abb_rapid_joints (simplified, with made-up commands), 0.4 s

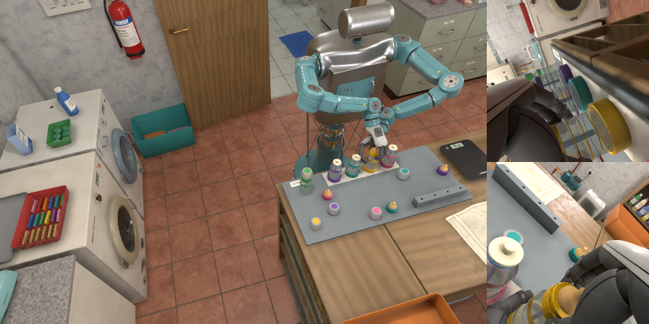R joints 111 23 -112 118 56 -73 102, 470 -55 990, 0 0 -100, 100 3 0, 39, tips 14 19 124, 21 73 125, 4 72 125. L joints 89 20 -120 115 -14 -47 32, 468 -57 934, 87 -15 -47, 17 99 0, 44, tips 16 -16 124, 22 -76 125, 4 -75 125. Torso joints 321. Base. Camera 1231 -758 2063, -64 9 -76, 24 97 -9
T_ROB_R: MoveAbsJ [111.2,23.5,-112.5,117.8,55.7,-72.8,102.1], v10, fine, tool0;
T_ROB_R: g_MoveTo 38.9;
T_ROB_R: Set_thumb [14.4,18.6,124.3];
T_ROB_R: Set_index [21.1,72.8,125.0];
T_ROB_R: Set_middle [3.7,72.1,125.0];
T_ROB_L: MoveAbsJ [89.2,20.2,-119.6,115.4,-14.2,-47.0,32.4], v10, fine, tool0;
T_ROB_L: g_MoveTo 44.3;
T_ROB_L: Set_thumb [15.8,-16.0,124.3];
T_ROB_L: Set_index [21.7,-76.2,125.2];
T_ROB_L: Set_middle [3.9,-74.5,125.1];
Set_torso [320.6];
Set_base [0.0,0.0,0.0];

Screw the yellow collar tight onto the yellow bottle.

T_ROB_R: MoveAbsJ [106.9,8.3,-107.9,101.0,72.4,-99.4,137.5], v200, fine, tool0;
T_ROB_R: g_MoveTo 24.0;
T_ROB_R: Set_thumb [16.4,27.1,123.3];
T_ROB_R: Set_index [21.1,67.3,124.5];
T_ROB_R: Set_middle [3.7,69.1,124.5];
T_ROB_L: MoveAbsJ [89.1,20.1,-119.6,115.2,-14.3,-46.9,32.4], v10, fine, tool0;
T_ROB_L: g_MoveTo 29.6;
T_ROB_L: Set_thumb [17.3,-38.1,120.3];
T_ROB_L: Set_index [21.0,-61.3,122.3];
T_ROB_L: Set_middle [4.2,-67.0,123.1];
Set_base [0.1,0.2,0.0];
